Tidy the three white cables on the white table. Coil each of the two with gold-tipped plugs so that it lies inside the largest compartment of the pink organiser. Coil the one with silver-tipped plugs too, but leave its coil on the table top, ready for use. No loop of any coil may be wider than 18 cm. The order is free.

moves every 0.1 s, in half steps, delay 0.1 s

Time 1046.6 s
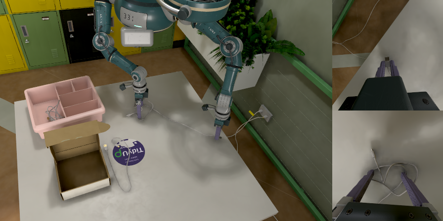C546 R496754482506600496505503600079e449675513 L591750445510599495460499409014e584643477

R469504520505500507500 L508488497
R478504514505500505500 L510490498500498498500
L513496495
L517498493497500496500
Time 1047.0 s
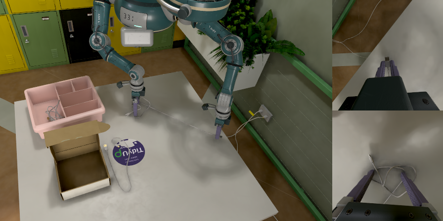C546 R490754486502600498505501600078e444676514 L592748444511599495462500407014e585642478

L517500493
hold
hold
hold
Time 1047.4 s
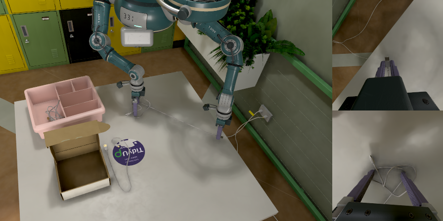C546 R490754486502600499506501600078e445676514 L593748444511599495462499407014e585642478

hold
hold
hold
R489506506503450506500 L489498506500500500500
